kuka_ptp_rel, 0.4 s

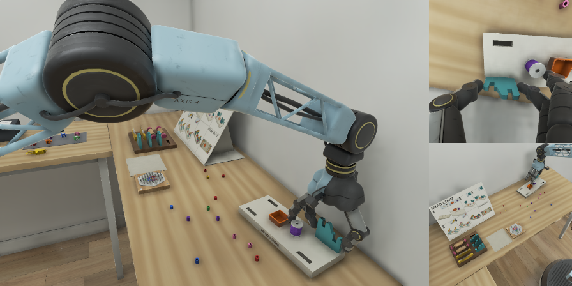R joints 48 62 41 63 142 -62 86, 840 -419 66, 10 -1 -100, 9 100 0, 70, tips 0 -48 175, 30 95 176, 0 45 178, -30 99 175. Torso joints 458. Base. Camera 283 -665 529, 56 73 -40, 80 -61 2

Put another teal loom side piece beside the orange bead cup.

PTP_REL {A1 0.17, A2 -1.97, A3 0.85, A4 -0.30, A5 0.80, A6 -2.22, A7 -0.20}
GRIP(84.3)
SET_thumb({thumb_x 0.0, thumb_y -2.9, thumb_z 0.1})
SET_index({index_x 0.0, index_y 24.9, index_z -15.9})
SET_middle({middle_x 0.0, middle_y 3.8, middle_z 0.3})
SET_ring({ring_x 0.0, ring_y 20.0, ring_z -13.1})
